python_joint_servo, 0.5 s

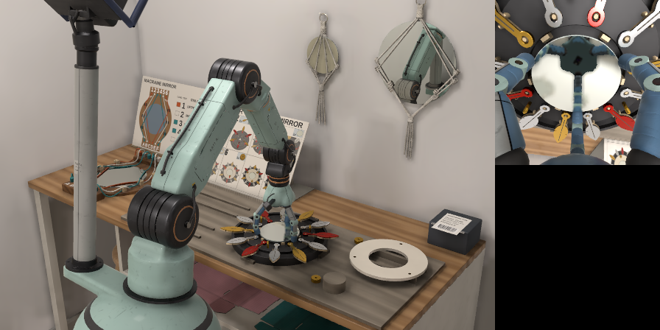R joints -8 36 99 -3 36 -64, 488 70 51, 0 -1 -100, 26 96 -1, 115, tips 0 -68 147, 57 32 147, -55 32 147. Torso joints 259. Base. Camera -857 -932 950, 71 59 -38, 64 -77 -2
arm.servo_j([-0.140, 0.636, 1.734, -0.053, 0.627, -1.122])
arm.gripper.move(0.115)
arm.move_thumb(0.000, -0.068, 0.147)
arm.move_index(0.057, 0.032, 0.147)
arm.move_middle(-0.055, 0.032, 0.147)
torso.move(0.259)
base.move(0.000, 0.000, 0.000)

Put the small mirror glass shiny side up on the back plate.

arm.servo_j([-0.142, 0.642, 1.727, -0.059, 0.637, -1.125])
arm.gripper.move(0.128)
arm.move_thumb(0.000, -0.073, 0.147)
arm.move_index(0.063, 0.036, 0.147)
arm.move_middle(-0.063, 0.036, 0.147)
